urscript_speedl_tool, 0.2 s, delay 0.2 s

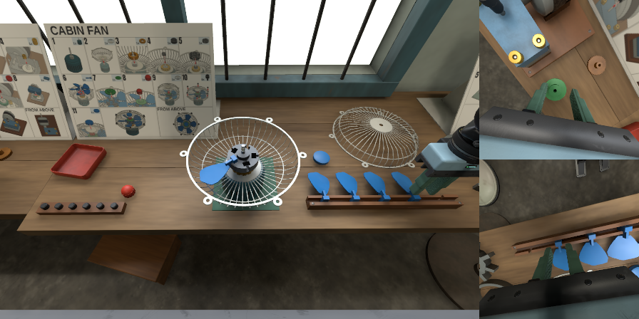R 409 416 243, 0 100 -5, -100 0 0, 26. L -686 417 283, -17 97 18, 72 0 69, 44. Base. Head 0 52. Camera 1260, 0 79 62, 100 0 0

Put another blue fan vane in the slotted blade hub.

speedl(in_tool([0.000, 0.001, 0.045, 0.00, 0.00, 0.00]), a=5) # right
rq_move(195) # right
speedl(in_tool([0.000, 0.000, 0.000, 0.00, 0.00, 0.00]), a=5) # left
rq_move(153) # left
set_base([0.000, 0.000, 0.00])
set_head([0.00, 0.00])
